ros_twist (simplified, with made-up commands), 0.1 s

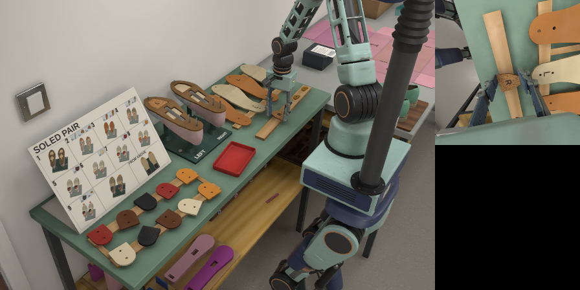R 379 -196 35, 0 0 -100, 99 11 0, 55. Base. Camera -279 1070 1006, 47 -63 -62, -80 -60 0

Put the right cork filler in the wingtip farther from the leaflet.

twist: {linear: {x: 0.026, y: 0.018, z: 0.083}, angular: {x: 0.00, y: 0.00, z: 0.00}}
gripper: {position: 0.050}
cmd_vel: {linear: {x: 0.000, y: 0.000}, angular: {z: 0.00}}
